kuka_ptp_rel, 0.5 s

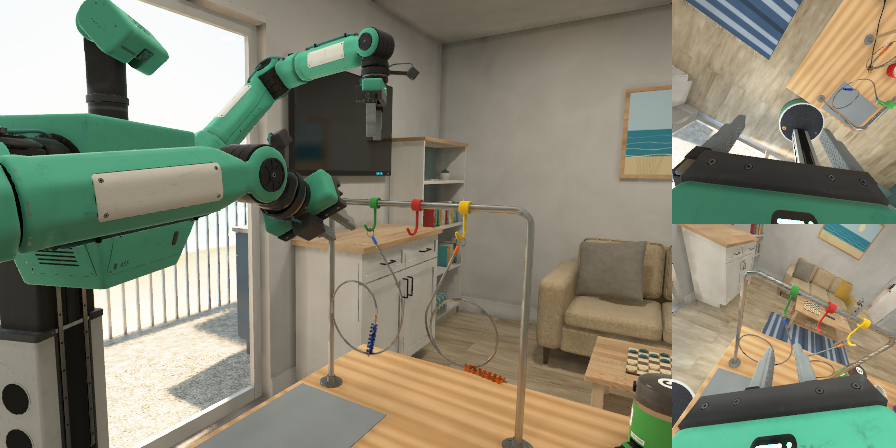R joints 81 60 -78 126 -90 30 -35, 535 -83 348, 36 84 -41, 86 -13 50, 28. L joints -23 140 39 92 135 -93 30, 536 325 532, 0 0 -100, 0 -100 0, 110. Torso joints 727. Base. Camera 676 -753 433, -21 97 -12, 98 21 1

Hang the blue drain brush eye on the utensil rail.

END
